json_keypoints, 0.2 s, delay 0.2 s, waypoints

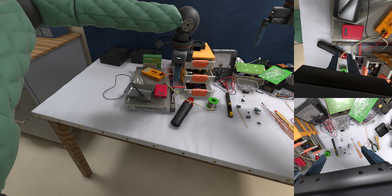R 839 -288 1026, 0 0 -100, 0 -100 0, 110. L 691 56 907, 0 1 -100, 100 -2 0, 26. Camera 145 23 1233, 74 22 -64, 28 -96 0
{"right": {"points": [839.6, -288.1, 1146.1, 839.4, -223.2, 1026.1, 839.4, -353.2, 1026.2]}, "left": {"points": [691.6, 55.4, 1027.3, 714.2, 55.5, 907.2, 668.0, 56.5, 907.4]}}

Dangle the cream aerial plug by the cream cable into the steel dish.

{"right": {"points": [839.1, -287.9, 1146.3, 839.0, -223.0, 1026.2, 839.0, -353.0, 1026.4]}, "left": {"points": [694.2, -27.5, 977.9, 717.1, -27.4, 857.8, 670.8, -27.0, 857.9]}}
